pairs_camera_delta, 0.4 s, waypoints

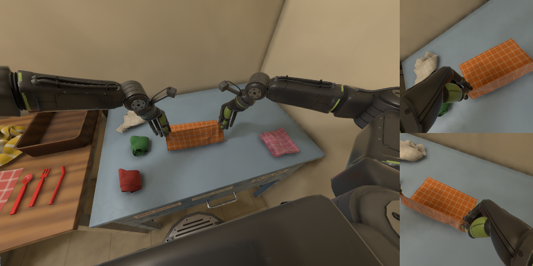R 94 -29 597, -27 86 43, -18 -49 86, 0, tips 14 45 123, 22 52 126, 4 47 125, -12 46 122, -27 49 109. L -135 -1 575, 27 81 52, 18 49 -85, 0, tips 14 -55 120, 24 -55 127, 5 -38 120, -12 -47 122, -28 -49 110. Base. Head -15 52. Camera 1374, 0 -61 -79

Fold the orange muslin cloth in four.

R: position x=-9 y=-28 z=+40 rotation rx=-6.9 ry=+1.5 rz=-0.3 thumb thumb_x=+7 thumb_y=+37 thumb_z=-24 index index_x=-4 index_y=-27 index_z=-14 middle middle_x=+2 middle_y=-12 middle_z=-7 ring ring_x=+0 ring_y=+0 ring_z=+0 little little_x=+0 little_y=+1 little_z=+0 | L: position x=-10 y=-28 z=+43 rotation rx=-6.9 ry=+1.3 rz=+0.1 thumb thumb_x=+7 thumb_y=-30 thumb_z=-21 index index_x=-6 index_y=+31 index_z=-15 middle middle_x=+1 middle_y=+3 middle_z=-2 ring ring_x=+0 ring_y=+0 ring_z=+0 little little_x=+0 little_y=-1 little_z=+0 | base forward=+0 left=+0 turn_left=+0.0 | head pan=-0.1 tilt=+0.0
